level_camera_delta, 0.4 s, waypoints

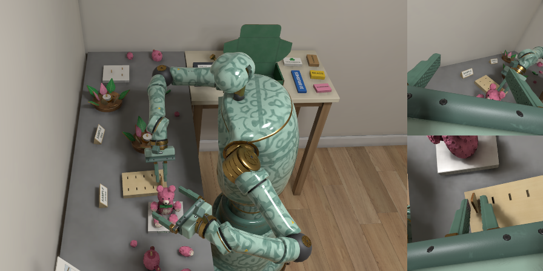R -75 1305 1114, 10 83 -55, -98 0 -18, 18. L -31 1071 821, -79 8 61, 61 -6 79, 110. Base. Camera 1363, 5 69 72, 100 -7 0

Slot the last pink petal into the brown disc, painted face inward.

R500502500500500500482 L500500500 B500500500
